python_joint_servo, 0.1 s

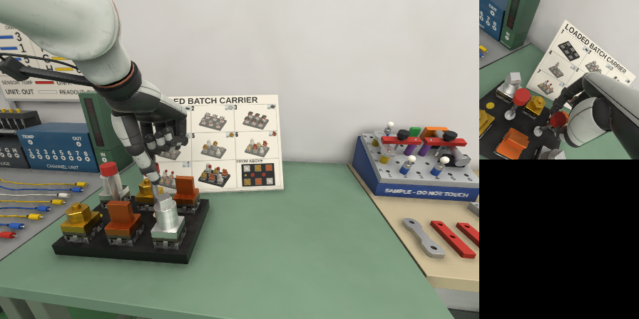R joints 30 -6 111 15 52 -61, 552 -176 976, 2 0 -100, 100 4 2, 5, tips 6 48 176, 36 85 178, 9 63 98, -14 59 88, -31 58 79. Torso joints 361. Base. Camera 160 -420 1180, 91 13 -40, 14 -99 -1
arm.servo_j([0.522, -0.102, 1.946, 0.255, 0.906, -1.066])
arm.gripper.move(0.005)
arm.move_thumb(0.006, 0.048, 0.176)
arm.move_index(0.036, 0.085, 0.178)
arm.move_middle(0.009, 0.063, 0.098)
arm.move_ring(-0.014, 0.059, 0.088)
arm.move_little(-0.031, 0.058, 0.079)
torso.move(0.361)
base.move(0.000, 0.000, 0.000)

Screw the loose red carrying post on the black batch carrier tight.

arm.servo_j([0.521, -0.102, 1.945, 0.253, 0.905, -1.064])
arm.gripper.move(0.000)
arm.move_thumb(0.019, 0.053, 0.174)
arm.move_index(0.028, 0.080, 0.175)
arm.move_little(-0.030, 0.058, 0.079)
